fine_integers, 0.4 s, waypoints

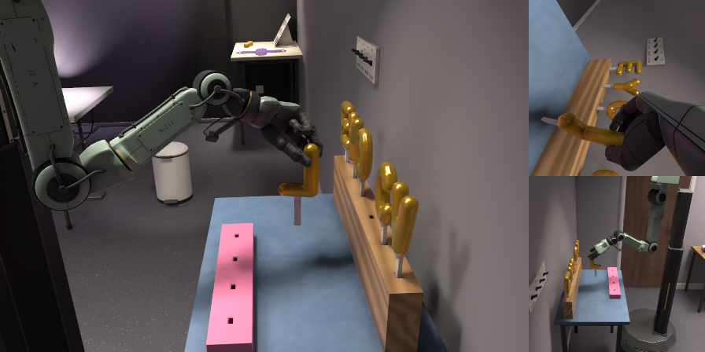R 498 293 288, 73 -17 -66, 23 97 0, 25, tips 20 33 148, 31 77 150, 9 76 150, -14 51 67. Base. Camera 701 -693 670, -27 88 -39, 96 28 -4
49839,29270,28802,2608,22816,-1198,2453,1971,3297,14823,3074,7697,14974,856,7623,14978,-1355,5106,6720,0,0,0

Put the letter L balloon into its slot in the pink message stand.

44455,30685,27361,-2562,22816,1222,1002,2239,5682,14051,2897,6453,14585,722,6426,14541,-1353,5109,6712,8,0,2
